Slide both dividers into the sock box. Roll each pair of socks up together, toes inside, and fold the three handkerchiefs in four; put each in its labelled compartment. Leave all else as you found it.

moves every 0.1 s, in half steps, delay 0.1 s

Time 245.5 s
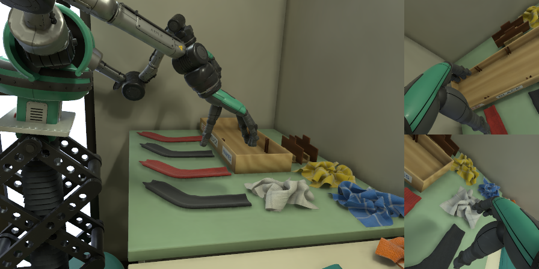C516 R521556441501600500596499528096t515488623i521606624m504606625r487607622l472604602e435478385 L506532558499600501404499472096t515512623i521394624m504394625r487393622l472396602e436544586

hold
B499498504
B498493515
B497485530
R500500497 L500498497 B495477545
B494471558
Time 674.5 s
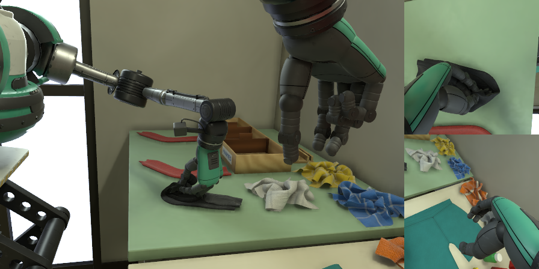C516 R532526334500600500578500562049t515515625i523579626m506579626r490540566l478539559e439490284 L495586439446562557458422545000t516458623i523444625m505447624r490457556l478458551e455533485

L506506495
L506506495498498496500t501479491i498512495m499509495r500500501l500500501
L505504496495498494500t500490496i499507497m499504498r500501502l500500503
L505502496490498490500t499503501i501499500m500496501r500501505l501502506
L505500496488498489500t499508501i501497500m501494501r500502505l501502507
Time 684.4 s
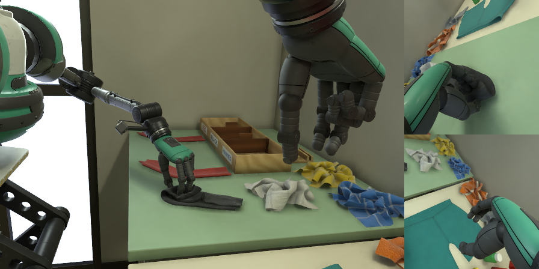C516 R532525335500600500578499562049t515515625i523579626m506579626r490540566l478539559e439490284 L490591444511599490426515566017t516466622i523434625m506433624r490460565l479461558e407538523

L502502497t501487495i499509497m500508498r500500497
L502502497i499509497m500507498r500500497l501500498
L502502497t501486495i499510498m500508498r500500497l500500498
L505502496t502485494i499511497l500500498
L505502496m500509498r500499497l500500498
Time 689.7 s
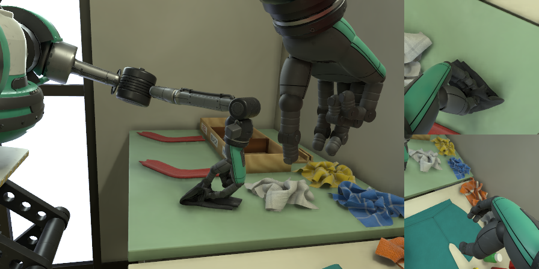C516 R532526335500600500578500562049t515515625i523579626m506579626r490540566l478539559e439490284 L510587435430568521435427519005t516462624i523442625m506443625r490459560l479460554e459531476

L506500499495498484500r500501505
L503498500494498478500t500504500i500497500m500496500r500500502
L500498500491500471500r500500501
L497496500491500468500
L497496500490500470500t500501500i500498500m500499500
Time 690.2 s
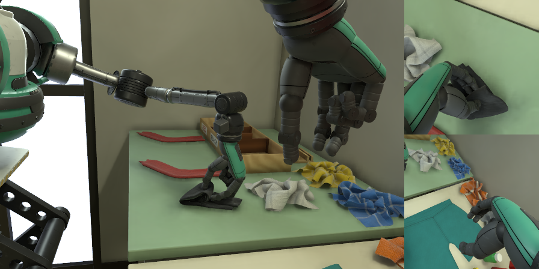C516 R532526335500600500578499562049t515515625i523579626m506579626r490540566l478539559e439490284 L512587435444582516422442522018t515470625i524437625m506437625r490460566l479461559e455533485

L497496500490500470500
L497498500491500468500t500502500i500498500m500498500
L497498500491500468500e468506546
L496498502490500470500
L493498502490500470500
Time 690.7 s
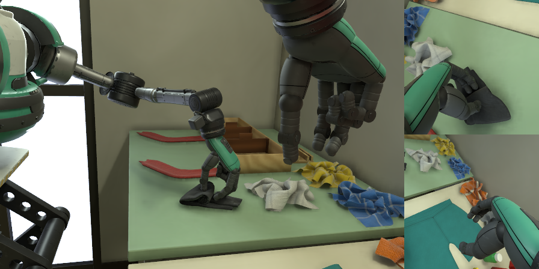C516 R532526335500600500578500562049t515515625i523579626m506579626r490540566l478539559e439490284 L512587434468594509409467526022t515472625i524435625m506435625r490460566l479461559e447536497

L492500501489500467500i500499500
L492500501491500466500
L490502503491500466500t500501500m500499500
L490502503489500467500
L490504503489500467500
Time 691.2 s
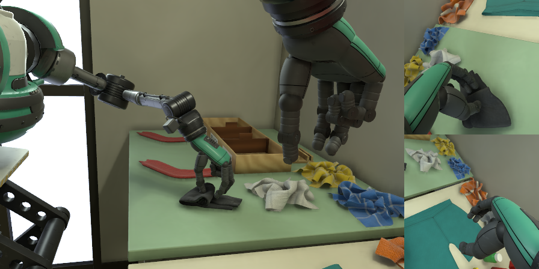C516 R532526335500600500578499562049t515515625i523579626m506579626r490540566l478539559e439490284 L511587435497600501404497527023t515472624i524434625m506434625r490460566l479461559e437539506

L490504503489500467500t500501500
L490504503491500468500
L494502501494500478500
hold
hold
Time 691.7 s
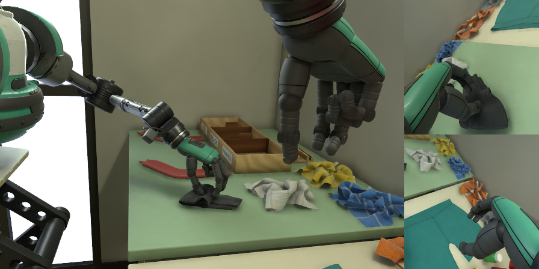C516 R532525335500600500578499562049t515515625i523579626m506579626r490540566l478539559e439490284 L510588435521598494406521527023t515472624i524434625m506434625r490460566l479461559e426543512

hold
Lt500502500
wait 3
L500502500
L500504500t501501501
L500506500
hold
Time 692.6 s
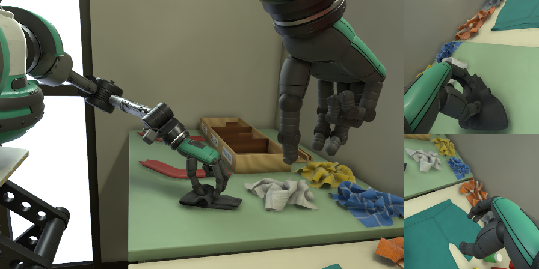C516 R532526335500600500578499562049t515515625i523579626m506579626r490540566l478539559e439490284 L510588435520598494406521527024t515472624i524434625m506434625r490460566l479461559e426544512

L500504500
L502506501
Lt500502500
hold
Lt500503500
hold
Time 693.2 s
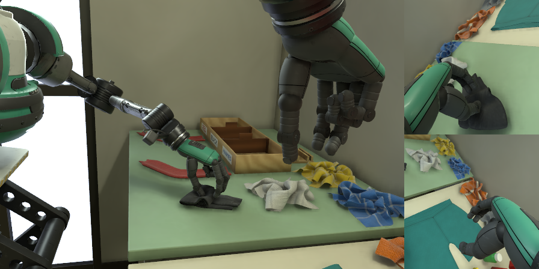C516 R532526335500600500578499562049t515515625i523579626m506579626r490540566l478539559e439490284 L511589435520598494406521527024t515472624i524434625m506434625r490460566l479461559e426544512

hold
L500482500i500499500
L500460500t500503501
L500444500
L497444500t500503500i500498500m500497500
L485464504500502500500t500501500i500498500
L471488509i500498500
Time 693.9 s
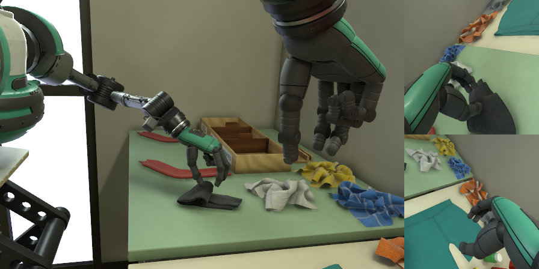C516 R532526335500600500578500562049t515515625i523579626m506579626r490540566l478539559e439490284 L510580435520598494406521527028t515476625i524433625m506433625r490460566l479461559e427541513

L463502510500502500500t500502500i500497500m500497500
L463504510500502500500t500501500
L461504509500504500500t500504500i500496500m500496500
L463504510500504500500
L475502507
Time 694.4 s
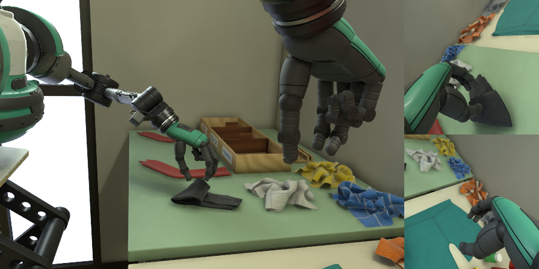C516 R532526335500600500578500562049t515515625i523579626m506579626r490540566l478539559e439490284 L502579437521598494407522529035t515478625i524428625m506428625r490460566l479461559e421540517

Li500499500
hold
hold
L499508504500502500500i500499500m500499500e498492503
L497514508502506501500t500502500i500498500m500498500
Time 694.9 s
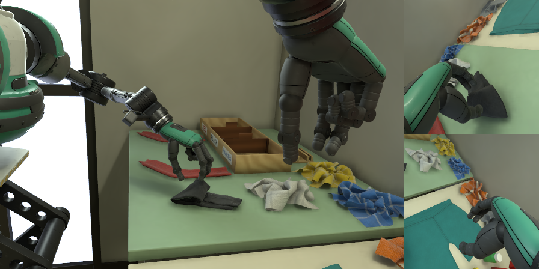C516 R532526335500600500578500562049t515515625i523579626m506579626r490540566l478539559e439490284 L499579438520598493407521530039t515481625i524426625m506426625r490460566l479461559e419539519

L496518509500506503500i500498500m500498500
L494520508500506503500m500498500
L494520508499506502500t500503500i500498500m500497500
L494520508500508500500i500498500m500498500
L496524505
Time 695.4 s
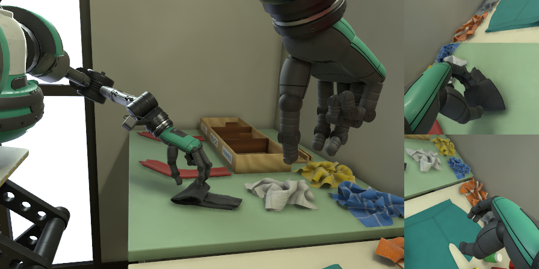C516 R532526335500600500578500562049t515515625i523579626m506579626r490540566l478539559e439490284 L498583439519598493408520534044t515483625i524424625m507423625r490460566l479461559e417538520

L498530503502502501500
L500530500
L500528500
L500518500
hold
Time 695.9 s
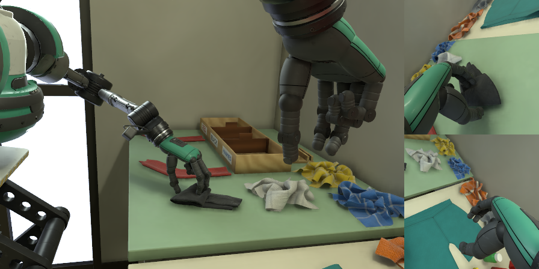C516 R532526335500600500578500562049t515515625i523579626m506579626r490540566l478539559e439490284 L498590440518598493409519537047t514484625i524422625m507422625r490460566l479461559e415539520

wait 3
L500502500
hold
L500502500
L500502500
hold
L500502500i500499500m499501500
hold
hold
L501502498t501497500i500501500m500501500
L503502500499500502500t501491499i500504500m500503500r500500499l500500499
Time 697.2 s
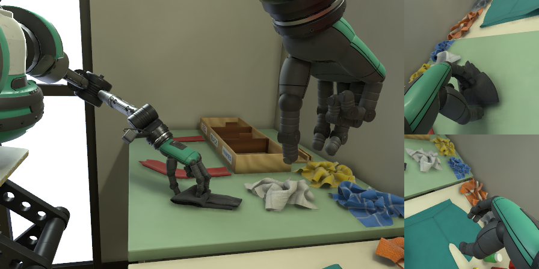C516 R532526335500600500578499562049t515515625i523579626m506579626r490540566l478539559e439490284 L498591440518598493409520536048t514485625i524422625m506422625r490460566l479461559e415540520

L506502499t501484497i499507499m500507498r500500497l500500497
L506502499t502477494i499512498m500512497
L504502498t502480495i499512498m500512497r500500497l501499497
L504502498t501484495i499511498m500511498r500500497l501499498
L506500499t500491498i500508499m500508499l501499498
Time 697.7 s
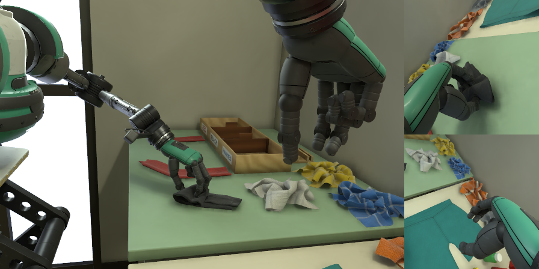C516 R532526335500600500578500562049t515515625i523579626m506579626r490540566l478539559e439490284 L499591440518598492409519536014t517462620i523433624m506432623r490460563l479461556e416540519

L506502499t500497500i500505499m500505500r500500497l500500498
L506502499t500498500l500500498
L504502498t500500501i500503500m500503500r500499497l500500498
L504502498l500499498
L504502498t499500500r500499498
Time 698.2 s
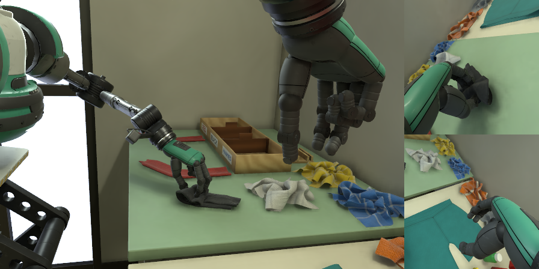C516 R532525335500600500578499562049t515515625i523579626m506579626r490540566l478539559e439490284 L500591439518598493409519536009t516461621i523437624m506437623r490460559l479460553e417541519

L506502499t500492498i499505499m500505500r500499499l500499499
L507502498
L507502498t501484494i499509498m500508498r500498499
L507502498t501482493i499510497m500509497
L506500499t502481492i499511496m500510496
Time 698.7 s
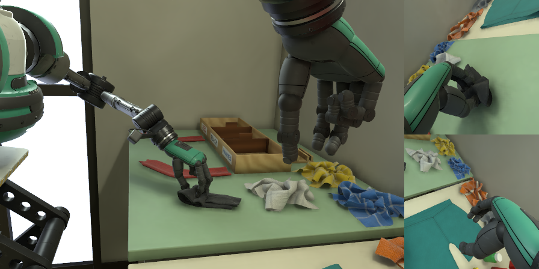C516 R532525335500600500578499562049t515515625i523579626m506579626r490540566l478539559e439490284 L501591439518598492409519536006t516461622i523439624m506440624r490458556l478458551e418541518

L506500499t502480492i499512496
L506502499t502480491m499510496
L507502498m499511496
L507500498t501479491i498513496
L507500498
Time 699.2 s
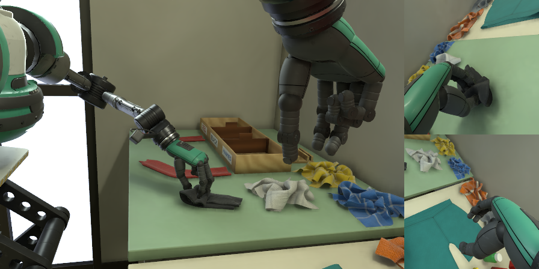C516 R532525335500600500578499562049t515515625i523579626m506579626r490540566l478539559e439490284 L502591438518598492409519536005t517460622i524440625m506441624r490457556l478458551e419541518

L506502499m500511495
Lt501478490i497513495m500512495
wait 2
Li498514495
hold
Lt501477490
hold
L501500498500500503500
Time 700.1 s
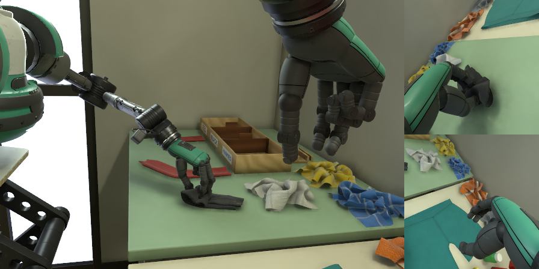C516 R532525335500600500578499562049t515515625i523579626m506579626r490540566l478539559e439490284 L503591438518598492409519536005t517461623i524441625m507441625r490457556l478458551e419541517

L504494498503498510500
L507488498507498515500m498513495
L508484499509498519500m498513494
L508482499509498522500
L507480500509498522500i497514495
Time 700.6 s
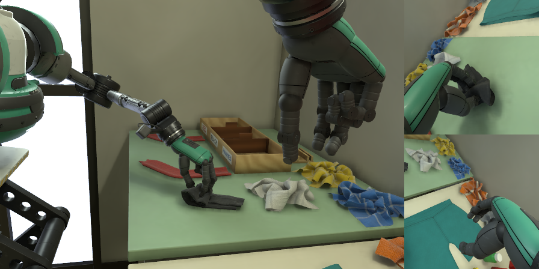C516 R532526335500600500578500562049t515515625i523579626m506579626r490540566l478539559e439490284 L504589438509599496407510536005t517461623i524441625m506442625r490457556l478458551e424540516

L508480499509498522500t502476489
L512486497511498523500
L516488495511498526500
L516490495510498527500
L518490496510498527500
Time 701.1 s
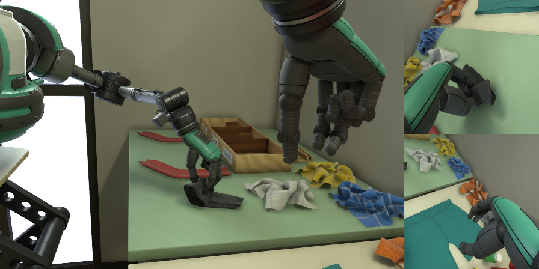C516 R532525335500600500578500562049t515515625i523579626m506579626r490540566l478539559e439490284 L505585438489599504407488534004t517461623i524441625m505442625r490457556l478458551e434537510

L515490496510498527500
L516490495510498527500t502475489
L516492495510496527500
L518492496510496527500
L518496496510498527500
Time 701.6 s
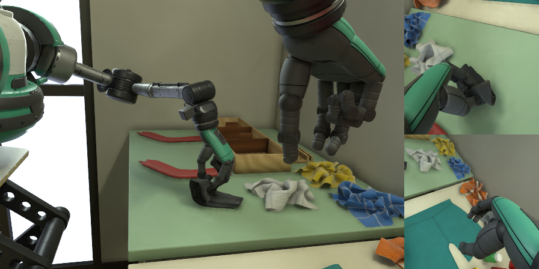C516 R532525335500600500578500562049t515515625i523579626m506579626r490540566l478539559e439490284 L509583437466593511412464530004t517461623i524441625m505442624r490457556l478458551e446534500

L521500495510498527500i497514494m500512494
L522502494510498527500
L523502492511496528500
L523502492511496528500
L522502494510496527500
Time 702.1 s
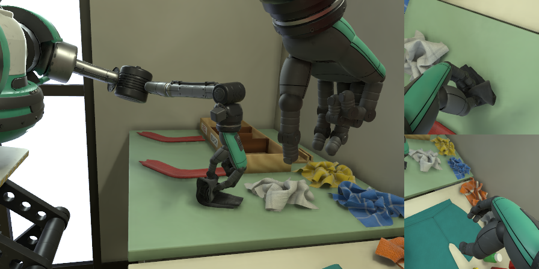C516 R532526335500600500578500562049t515515625i523579626m506579626r490540566l478539559e439490284 L513582436444581517423441524004t516462624i523442625m506443624r490457556l478458551e455530486

L521504495507498520500
L521508495507498518500
L521512495505498516500
L518510496505498514500
L517508497e508476446
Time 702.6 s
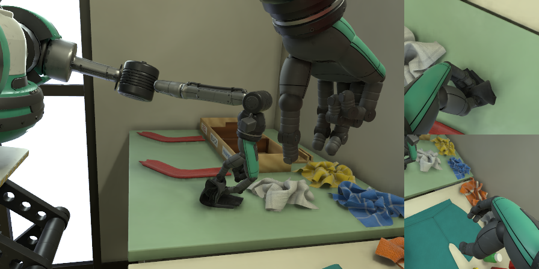C516 R532525335500600500578500562049t515515625i523579626m506579626r490540566l478539559e439490284 L518584434429567520436426519004t516462624i522442625m506443624r490457556l478458551e462526466

L514508498501500498500e503484475
L513508500499500494500e499494492
L508508499499500494500e498500496
L506504499
L501502498500500497500
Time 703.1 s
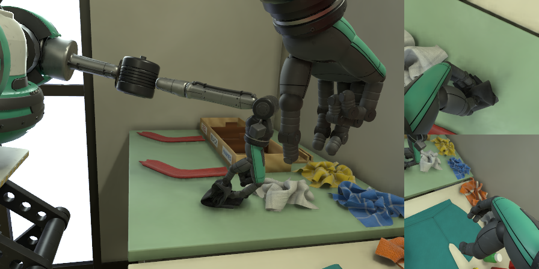C516 R532525335500600500578499562049t515515625i523579626m506579626r490540566l478539559e439490284 L521586434428566520436425518004t516462624i522442625m506443624r490457556l478458551e463523458

hold
hold
hold
hold
hold
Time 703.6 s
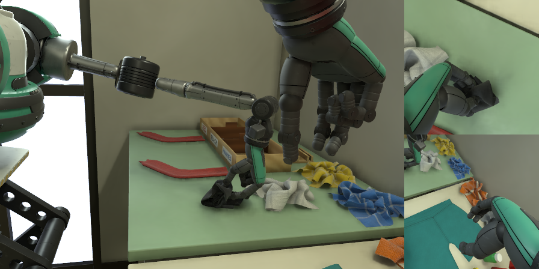C516 R532526335500600500578500562049t515515625i523579626m506579626r490540566l478539559e439490284 L521586433429567520435426518004t516462624i522442625m506443624r490457556l478458551e463523459

L506498499499498494500
L508500499497498488500t501478491i499511496m499509496r499501501l500500501
L508500499495500484500t500490496i500505498m500503498r500502504l500500503
L506502499493500485500t499502500i501499500m500497501r500502508l501502506
L507500498495500486500t499507501i501496501m501495501r500501505l500501504
L508500496495500484500
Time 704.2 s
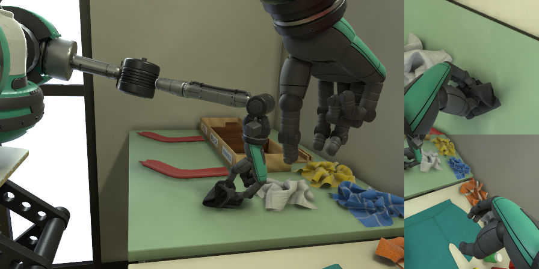C516 R532526335500600500578500562049t515515625i523579626m506579626r490540566l478539559e439490284 L523587433435574518429433520007t516463624i523441625m506441625r490459560l478459554e462524466

L507498498494500478500t499506500i500496500m500496500r500500502l500500502e491500553
L502498501492500474500i500498500m500498500
L498496503491500471500i500498500m500498500r500500502
L497496500490500473500t500501500i500498500r500500502l501500501
L498496499490500473500m500499500
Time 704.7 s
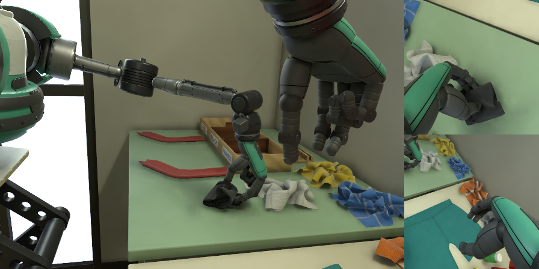C516 R532526335500600500578499562049t515515625i523579626m506579626r490540566l478539559e439490284 L525587433451586514417449523020t515471624i524436626m506436625r490459565l478460558e459525479

L498498499491500471500t500501500i500498500m500498500l500501501
L497498500491500471500t500501500l500501501
L496496502491500471500
L494498501491500471500
L493502502491500471500t500501500
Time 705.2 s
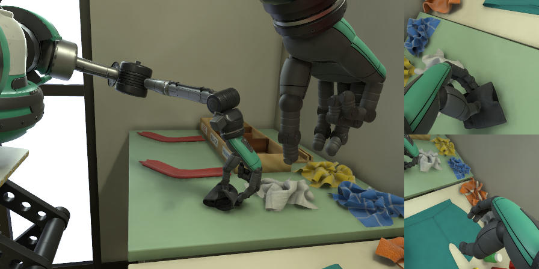C516 R532526335500600500578499562049t515515625i523579626m506579626r490540566l478539559e439490284 L526586432474596507407473526024t515472624i524434626m507434625r490459566l479461560e453528492

L493502502491500471500
L493502502490500473500i500499500
L492502501490500473500
L492504501491500471500m500499500
L492504501491500471500
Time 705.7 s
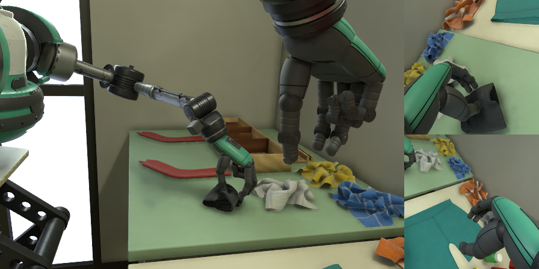C516 R532526335500600500578499562049t515515625i523579626m506579626r490540566l478539559e439490284 L525587432498600500404498527025t515473624i524433626m507433625r490459566l479461560e445532502

L492504501492500474500e469514525
L494502501495500484500t500501500
L497500500499500492500
hold
L500500500500500500500
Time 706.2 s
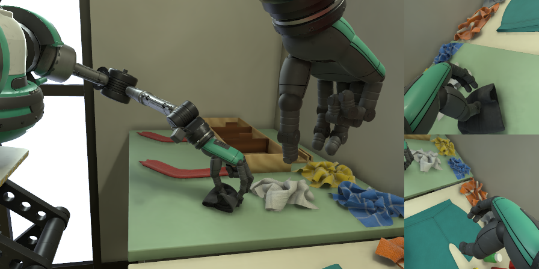C516 R532525335500600500578499562049t515515625i523579626m506579626r490540566l478539559e439490284 L524587433516599495405517526026t515473624i524433626m507432625r490459566l479461560e439535507

hold
hold
L500502500
L500506500t501501501
L501508498
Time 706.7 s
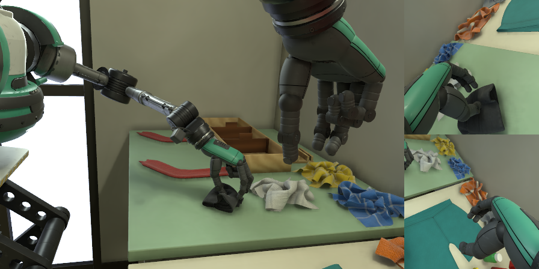C516 R532526335500600500578500562049t515515625i523579626m506579626r490540566l478539559e439490284 L524588433516599495405517526026t515473624i524433626m507432625r490459566l479461560e439535507

L501508498
L501508498
L500508500t501501500
hold
L502508501
hold
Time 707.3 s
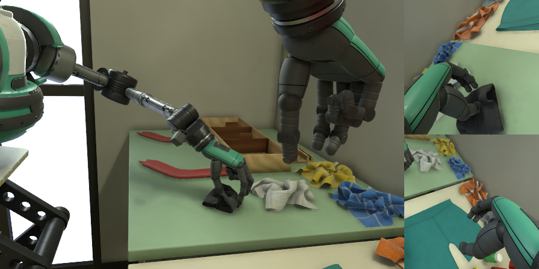C516 R532525335500600500578499562049t515515625i523579626m506579626r490540566l478539559e439490284 L524589432516599495405517526026t514473625i524433626m507432625r490459566l479461560e439535506

hold
hold
hold
L500500500t502501500i500501500m500501500
L500492500
L500486500
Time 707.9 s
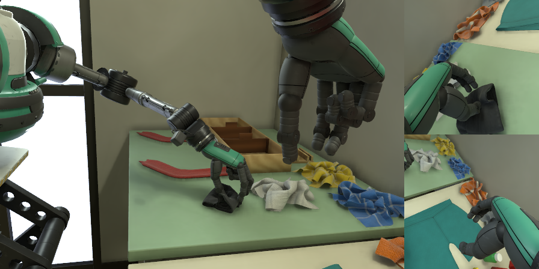C516 R532526335500600500578499562049t515515625i523579626m506579626r490540566l478539559e439490284 L524589432516599495405517527025t515473624i524433626m507433625r490459566l479461560e439535506

L500482500
L500478500t501500500
L500480500
L500486500t499499500
hold
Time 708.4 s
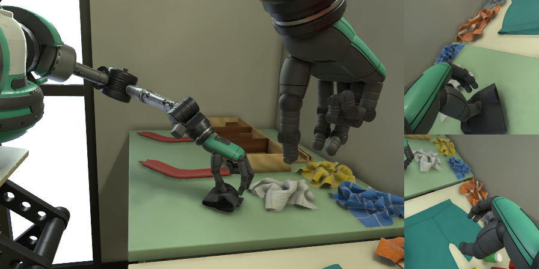C516 R532525335500600500578499562049t515515625i523579626m506579626r490540566l478539559e439490284 L525584432516599495405517526025t516474624i524434626m507433625r490459566l479461560e440534507

hold
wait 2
L500486500t500501500i500498500m500498500
L500474500t500502500i500497500m500497500
L500466500t500503500
L500468500
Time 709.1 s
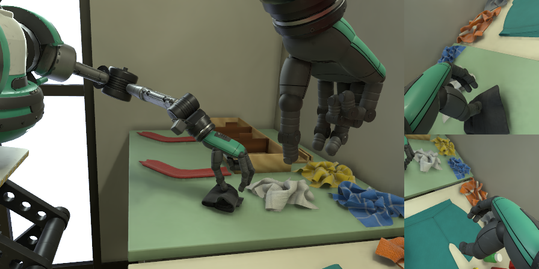C516 R532526335500600500578500562049t515515625i523579626m506579626r490540566l478539559e439490284 L525581432517599495405517526027t515474624i524432626m507432625r490459566l479461560e440533507

L500468500t500503500i500498500m500498500
L500470500
L499482502t500504500i500495500m500496500
L496494502500500503500t500502500i500498500m500498500
L495502504501502506500t500505500i500495500m500494500
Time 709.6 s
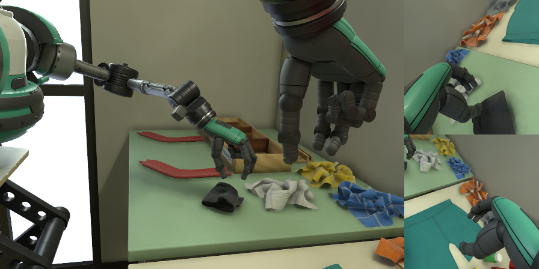C516 R532526335500600500578500562049t515515625i523579626m506579626r490540566l478539559e439490284 L525574432517598495405517526035t515478624i524428626m507428625r490459566l479461560e440530508

L496500502501502506500t500502500i500499500m500498500
L496500502502500504500t500506500i500494500m500494500
L496500502502500504500t500502500i500498500m500499500
L496502502502502504500t500507500i500493500m500494500
L496502502502502504500t500502500i500499500m500499500
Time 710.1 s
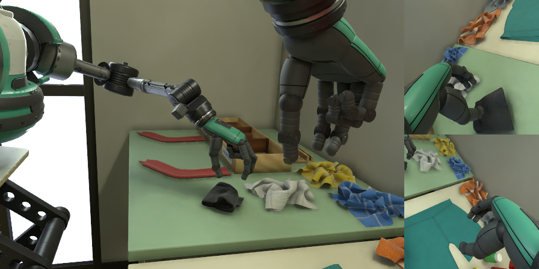C516 R532526335500600500578500562049t515515625i523579626m506579626r490540566l478539559e439490284 L523575433513599496405513527047t515484624i524422626m507422626r490459566l479461560e441529508

L496500502502500504500t500506500i500494500m500494500
L496500502502500504500t500502500i500499500m500498500
L495500504501500506500t500507500i500493500m500493500
L495502504501502506500t500502500i500498500m500498500
Lt500507500i500493500m500494500
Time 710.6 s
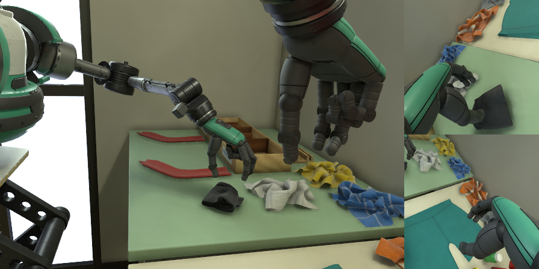C516 R532526335500600500578500562049t515515625i523579626m506579626r490540566l478539559e439490284 L522575434509600498404509528058t515490624i524417626m507416626r490459566l479461560e441529508

L496502502502502504500t500503500i500497500m500497500
Lt500508500i500493500m500492500
L496500502501500506500t500503500i500497500m500497500e503490502
L495500504t500507500i500493500m500493500
L495500504502500504500t500504500i499496500m500497500
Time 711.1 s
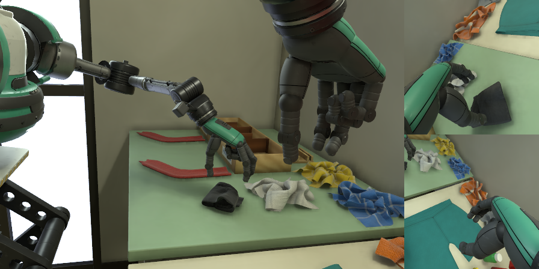C516 R532526335500600500578500562049t515515625i523579626m506579626r490540566l478539559e439490284 L521576434505600498405505529075t515498625i524408626m507408626r490459566l479461560e441528508

L494502501502502504500t500507500i499494500m500493500
L496502502502502504500t500504500m499496500
L496502502501502506500t500505499i500495499m499494499
L496500502
L497500500500500503500m500497500
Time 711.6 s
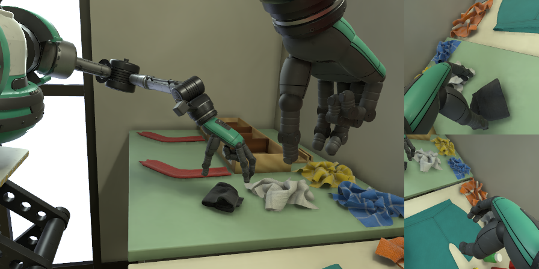C516 R532526335500600500578499562049t515515625i523579626m506579626r490540566l478539559e439490284 L520576435501600500405501530091t515506624i523400626m506400626r490459566l479461560e442527508

L499500502
hold
hold
L500522500t500500501m500501500
L498548499
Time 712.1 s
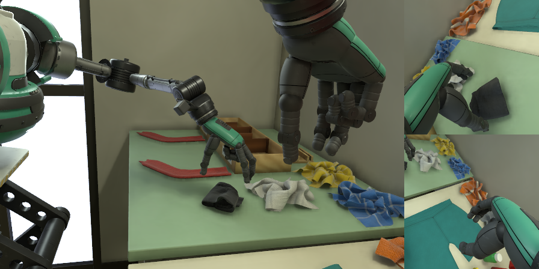C516 R532526335500600500578500562049t515515625i523579626m506579626r490540566l478539559e439490284 L520576435500600500405500530095t515508624i524398625m506397625r490459566l479461560e442527508

L498564499
L498558499t501500500
L498544499
L498530499
L500518500m500499500
